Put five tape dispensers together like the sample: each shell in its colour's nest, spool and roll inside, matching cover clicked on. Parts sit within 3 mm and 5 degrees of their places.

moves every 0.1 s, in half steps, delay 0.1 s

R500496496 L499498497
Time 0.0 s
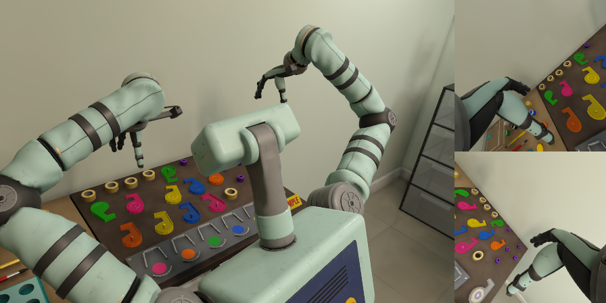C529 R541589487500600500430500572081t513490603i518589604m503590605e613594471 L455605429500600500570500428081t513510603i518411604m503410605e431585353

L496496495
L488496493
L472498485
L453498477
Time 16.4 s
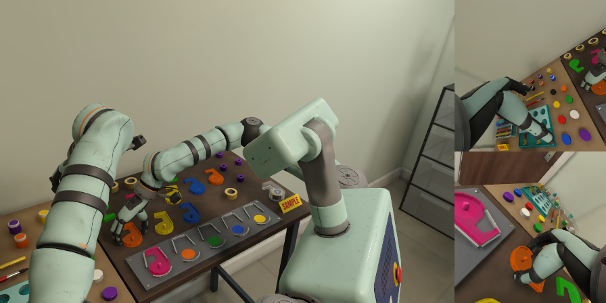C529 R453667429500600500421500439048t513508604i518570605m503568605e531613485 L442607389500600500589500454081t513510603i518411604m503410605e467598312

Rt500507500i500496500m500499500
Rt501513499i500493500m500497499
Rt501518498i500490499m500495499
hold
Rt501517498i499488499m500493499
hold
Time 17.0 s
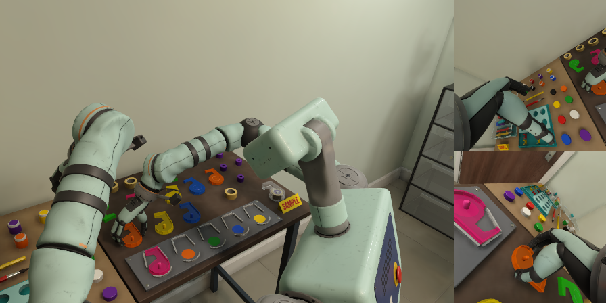C529 R453667429500600500421500439044t513511604i518568605m503567605e531614485 L442607389500600500589500454081t513510603i518411604m503410605e467598312

R503496499
R503488499m501494499
R503480499
R503468502
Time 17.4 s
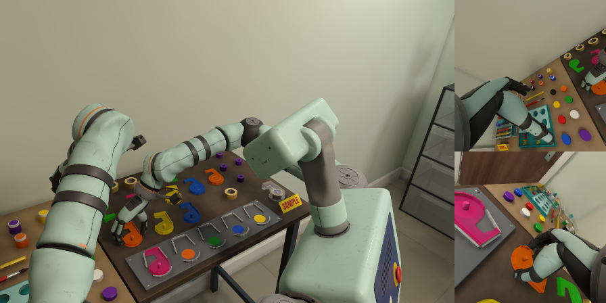C529 R453666429500600500421500439044t513511604i518568605m503567605e531613485 L442607389500600500589500454081t513510603i518411604m503410605e467597312

R504462500
R512458496
R524458492
R544464487
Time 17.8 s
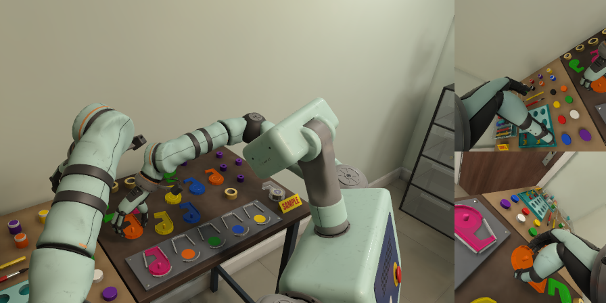C529 R455658428500600500421500439044t513511604i518568605m503567605e533608485 L442607389500600500589500454081t513510603i518411604m503410605e467597312

R563472483
R580484478e532470520
R588496473500498500500e535474522
R591508472e532482520
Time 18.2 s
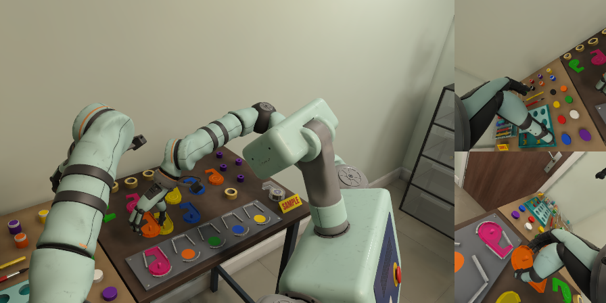C529 R471654423499600500421499439044t513511604i518568605m503567605e540602490 L442607389500600500589500454081t513510603i518411604m503410605e467598312

R590516474
R580520478
R567520481
R545518486
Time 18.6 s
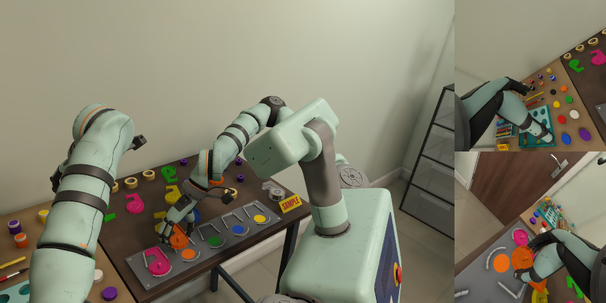C529 R488659418499600500421499439044t513511604i518568605m503567605e546599493 L442607389500600500589500454081t513510603i518411604m503410605e467598312

R527514491
R515512495
R506508499
hold
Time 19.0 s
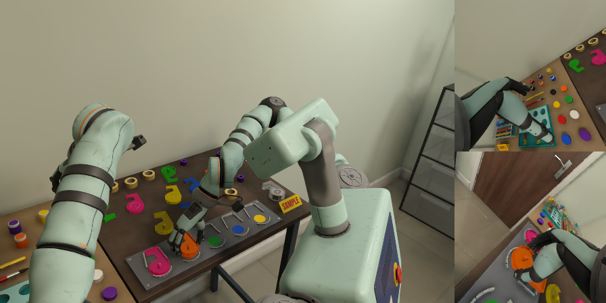C529 R491662417500600500421500439044t513511604i518568605m503567605e546600494 L442607389500600500589500454081t513510603i518411604m503410605e467598312

hold
R503498499
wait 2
R500500500500498500500
R499504502
R500508500
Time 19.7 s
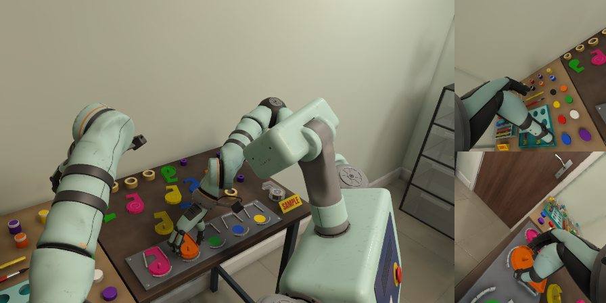C529 R491662417500600500421500438044t513511604i518568605m503567605e545601494 L442607389500600500589500454081t513510603i518411604m503410605e467598312

R503508499
R503506499
R503506499t501513498i500492499m500496499
R503506499t500505500i500497500m500499500
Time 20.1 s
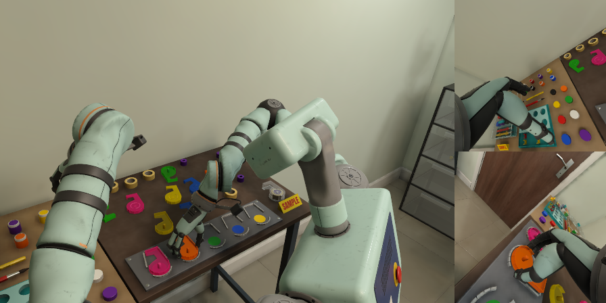C529 R491665417500600500422500438044t513511604i518568605m503567605e545603494 L442607389500600500589500454081t513510603i518411604m503410605e467598312

R503506499t500499500i500501500m500501500
Rt500499500i500501500m500501500
Rt500498500i500502500m500502500
Rt500498500i500503500m500503500
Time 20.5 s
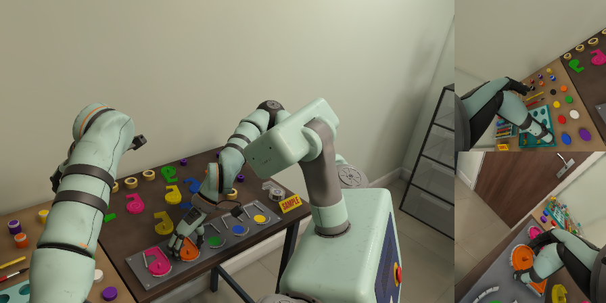C529 R491666417500600500422500438048t513508604i518570605m503568605e544603494 L442607389500600500589500454081t513510603i518411604m503410605e467598312

Rt500495500i500506500m500506500
Rt500495500i500506500m500507500
Rt500495500i500506500m500507500
hold
R502492501
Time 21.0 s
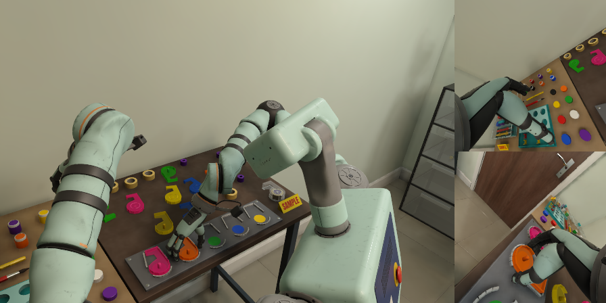C529 R491666417500600500422500438058t513504605i518575605m503574605e544603494 L442607389500600500589500454081t513510603i518411604m503410605e467598312

R502482501t500501500i500499500m500501501
R503468499t500506500i500497500m500497500
R503460499t500512500i500493500m500495500
R504458509t500504500i500496500
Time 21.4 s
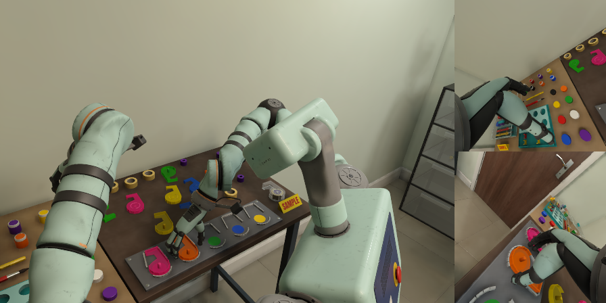C529 R491661417500600500422500438057t513506605i518575605m503575605e546600494 L442607389500600500589500454081t513510603i518411604m503410605e467598312

R506460525500502500500t500504500i500492500m500492500
R509470549500504500500t500503500i500495500m500490500
R512482571500506500500i500495500m500495500
R514490590500508500500t500503500i500495500m500495500
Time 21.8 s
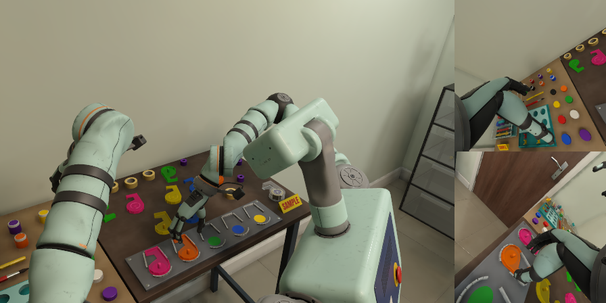C529 R492654425500600500420500440042t513512605i518567605m503566605e556598499 L442607389500600500589500454081t513510603i518411604m503410605e467598312

R517492601500510500500t500503500
R516494605500510500500t500504500
R516496605501508498500t500501500e575512524
R516498605501508498500t500504500i500497500m500499500e566512516
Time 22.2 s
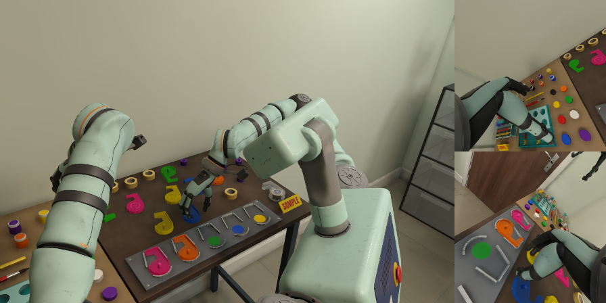C529 R494653444499600499417499445036t513515605i518563605m503563605e570601505 L442607389500600500589500454081t513510603i518411604m503410605e467598312

R515498604501508498500t500501500i500499500m500501500e562514513
R516496605502508501500e558512509
R516496605502510501500t500499500i500501500m500501500
R515496604501510498500
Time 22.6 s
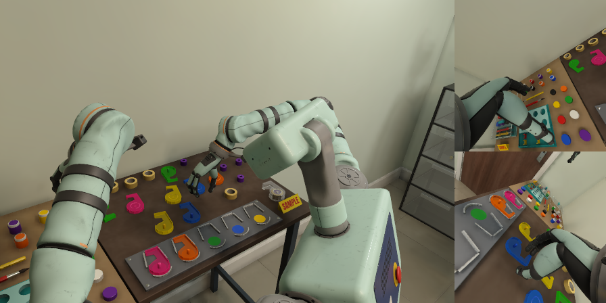C529 R498653471499600499413499451033t513517605i518562605m503563605e588604508 L442607389500600500589500454081t513510603i518411604m503410605e467598312

R515498604501508498500
R515498604503508499500
R515498604502510501500
R516496602500510500500
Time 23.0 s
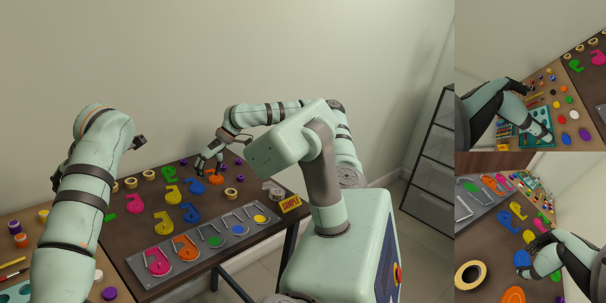C529 R501654494500600499410500456034t513516605i518562605m503563605e595606509 L442607389500600500589500454081t513510603i518411604m503410605e467598312

R516496602501510498500
R515498604503510499500
R515498604503508499500e485502502
R516502602502508501500
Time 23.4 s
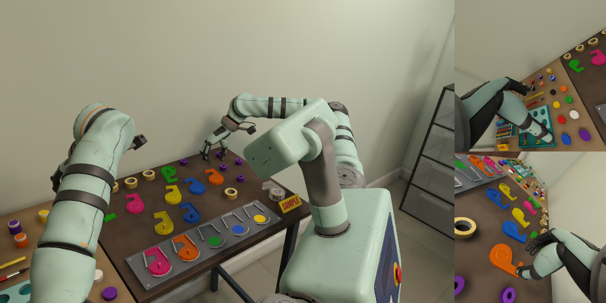C529 R505654518500600499407500463034t513516605i518562605m503563605e595607509 L442607389500600500589500454081t513510603i518411604m503410605e467598312

R515506600502510501500
R513512588503508499500
R508516569503506499500
R506516546
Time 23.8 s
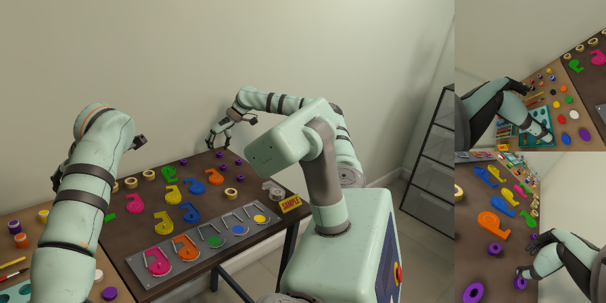C529 R507655537500600499405499468034t513516605i518562605m503563605e592609510 L442607389500600500589500454081t513510603i518411604m503410605e467598312

R505514527503504499500
R501510510
R500506500
R502502497500500500500
